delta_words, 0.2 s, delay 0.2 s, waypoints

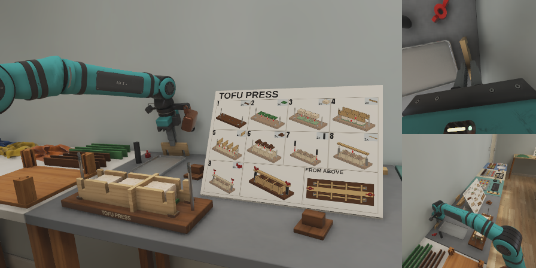R -129 274 1129, 9 97 24, 32 -26 91, 9. Base. Camera 1185, -2 22 98, 100 7 0

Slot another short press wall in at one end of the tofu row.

R left 1 tipaway 0 close 9 B500500500
